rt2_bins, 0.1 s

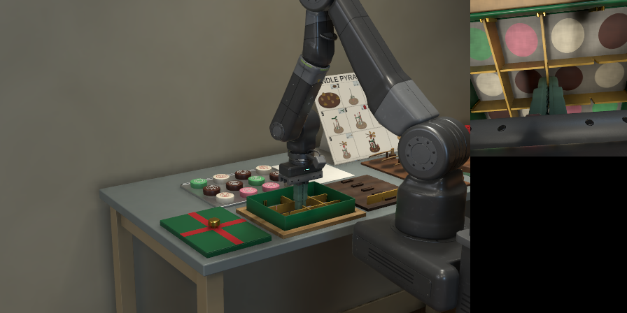R 461 87 25, 0 0 -100, -12 99 0, 2. Base. Camera -1036 982 685, 87 -41 -29, -43 -90 -1

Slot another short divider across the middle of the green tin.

0 128 128 128 128 128 128 209 128 128 128
